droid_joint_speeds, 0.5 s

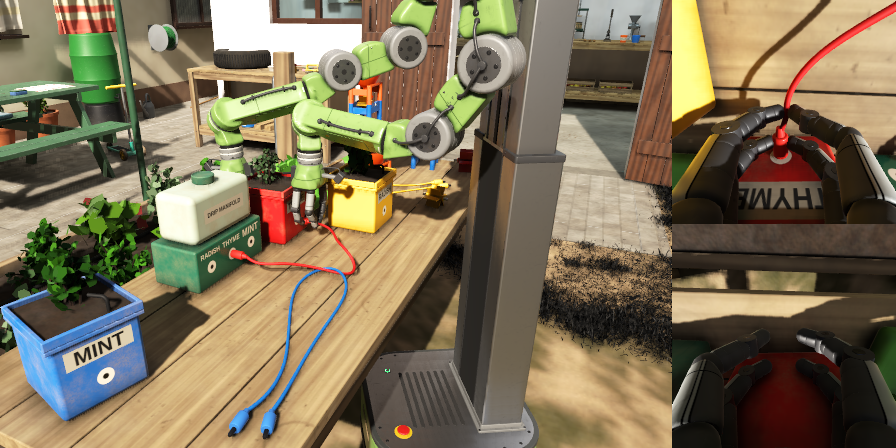R joints -9 15 45 16 34 -98 155, 552 -108 42, -9 5 -99, -45 -89 -1, 26, tips 18 -21 147, 18 21 146, -18 20 147, -18 -22 146. L joints -36 -16 40 73 141 116 59, 375 -18 51, 2 -1 -100, 48 87 0, 1, tips 19 10 146, 18 -7 146, -18 -17 146, -18 9 145. Torso joints 782. Base. Camera 398 1189 542, -7 -92 -38, -100 7 -1

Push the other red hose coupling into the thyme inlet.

[-0.01, -0.06, 0.03, 0.03, 0.01, -0.01, 0.02, 0.79, 0.000, 0.000, 0.000, 0.000, 0.000, 0.000, 0.000, 0.002, 0.000, 0.000, 0.001, 0.002, 0.00, 0.05, -0.01, -0.04, 0.00, 0.00, 0.00, 1.00, 0.000, 0.000, 0.000, 0.000, 0.000, 0.000, 0.000, 0.000, 0.000, 0.000, 0.000, 0.000, 0.000, 0.000, 0.000, 0.000]
